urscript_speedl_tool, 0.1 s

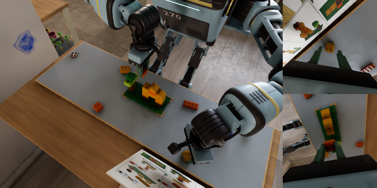R 10 497 453, -1 100 1, -54 1 -84, 30. L 170 600 172, 0 100 0, -11 0 99, 48. Base. Camera 660, 1 82 57, 100 -1 0

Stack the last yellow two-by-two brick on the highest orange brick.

speedl(in_tool([0.090, 0.026, 0.045, -0.03, 0.04, -0.05]), a=5) # right
rq_move(254) # right
speedl(in_tool([0.000, 0.000, 0.000, 0.00, 0.00, 0.00]), a=5) # left
rq_move(143) # left
set_base([0.000, 0.000, 0.00])
